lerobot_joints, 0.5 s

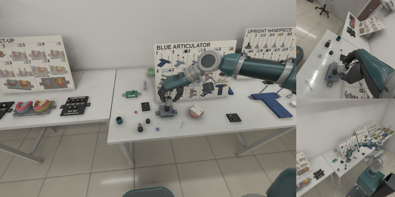R joints 114 63 -119 111 125 -49 -46, 469 -141 110, 1 4 -100, 20 98 4, 30, tips 15 24 124, 23 69 126, 6 69 125, -10 41 64, -21 39 58. Torso joints 558. Base. Head -6 49. Camera 130 -12 516, 65 -6 -75, -10 -100 0
{"j1.pos": 113.6, "j2.pos": 62.7, "j3.pos": -118.6, "j4.pos": 111.0, "j5.pos": 124.9, "j6.pos": -48.5, "j7.pos": -46.4, "grip.pos": 31, "thumb_x.pos": 15.1, "thumb_y.pos": 24.4, "thumb_z.pos": 124.4, "index_x.pos": 23.4, "index_y.pos": 69.5, "index_z.pos": 125.8, "middle_x.pos": 6.3, "middle_y.pos": 69.2, "middle_z.pos": 125.5, "ring_x.pos": -9.8, "ring_y.pos": 40.5, "ring_z.pos": 63.5, "little_x.pos": -20.9, "little_y.pos": 39.0, "little_z.pos": 58.2, "t1.pos": 557.6, "forward.pos": 0.0, "left.pos": 0.0, "turn_left.pos": 0.0, "pan.pos": -5.6, "tilt.pos": 48.8}

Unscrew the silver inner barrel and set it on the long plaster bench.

{"j1.pos": 121.0, "j2.pos": 66.1, "j3.pos": -125.3, "j4.pos": 127.0, "j5.pos": 78.0, "j6.pos": -40.8, "j7.pos": 27.2, "grip.pos": 31, "thumb_x.pos": 15.2, "thumb_y.pos": 23.6, "thumb_z.pos": 124.4, "index_x.pos": 23.3, "index_y.pos": 69.8, "index_z.pos": 125.4, "middle_x.pos": 6.3, "middle_y.pos": 69.1, "middle_z.pos": 125.5, "ring_x.pos": -9.8, "ring_y.pos": 40.5, "ring_z.pos": 65.0, "little_x.pos": -20.9, "little_y.pos": 39.0, "little_z.pos": 58.8, "t1.pos": 559.0, "forward.pos": 0.0, "left.pos": 0.0, "turn_left.pos": 0.0, "pan.pos": -5.6, "tilt.pos": 48.8}
